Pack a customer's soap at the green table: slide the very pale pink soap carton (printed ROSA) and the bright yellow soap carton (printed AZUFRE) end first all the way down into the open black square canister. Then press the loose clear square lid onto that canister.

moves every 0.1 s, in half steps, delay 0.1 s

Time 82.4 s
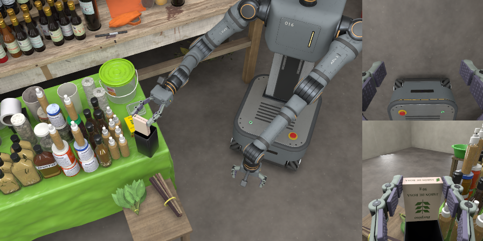C553 R454804477442503419419500558060e513832595 L559894457500600500408500539106e614807510

R501522503
R503530504
R504544502
R504556502
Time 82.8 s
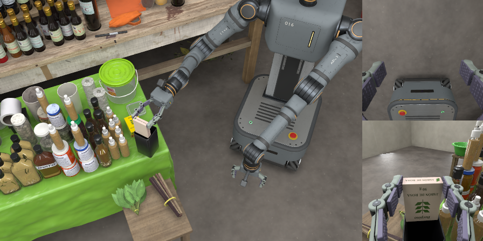C553 R454808478442504419419500558060e514833596 L559894457500600500408500539106e614807510

R502564501
R502564501
R502552501
R504534502
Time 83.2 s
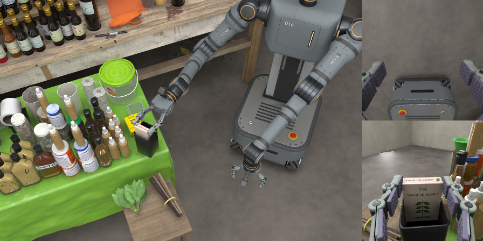C553 R454821477442504419419500558060e518837597 L559894457500600500408500539106e614807510

R504514502
hold
hold
R502496501502500501515
hold
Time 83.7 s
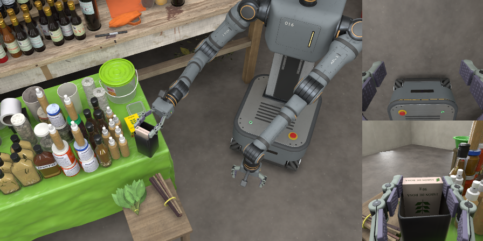C553 R454823478442504419419501558060e519837597 L559894457500600500408500539106e614807510

hold
hold
hold
hold
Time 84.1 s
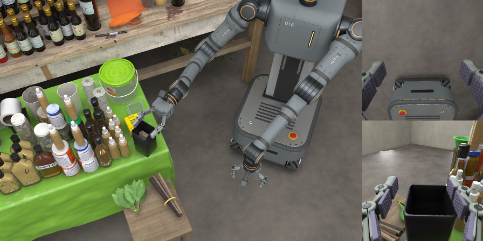C553 R454823477442505419419500558075e519837597 L559894457500600500408500539106e614807510

R502494501
R503480504502500501500
R504464505506498501500
R507458508516492500500
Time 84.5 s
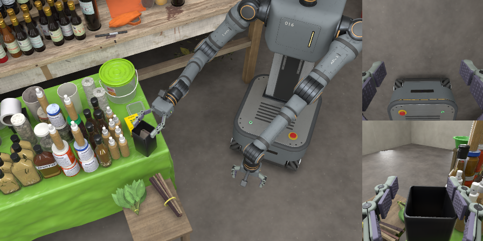C553 R454821478442505419419499558075e518836597 L559894457500600500408500539106e614807510

R509462512529484497500
R508470518538480498500
R507474524539478499500
R504482530539478499500
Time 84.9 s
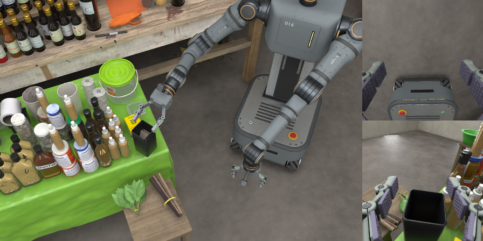C553 R455815480451522416413489548075e509828601 L559894457500600500408500539106e614807510

R501490532539478499500
R497498535539478499500
R495504534539478499500
R493508535539478499500
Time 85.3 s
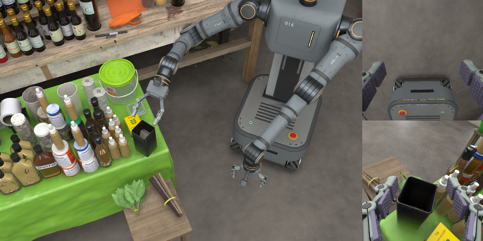C553 R454815486462543418408480532075e501818605 L559894457500600500408500539106e614807510

R492510532540480497500
R489512533540480497500
R488516530539480499500
R488518530539480499500
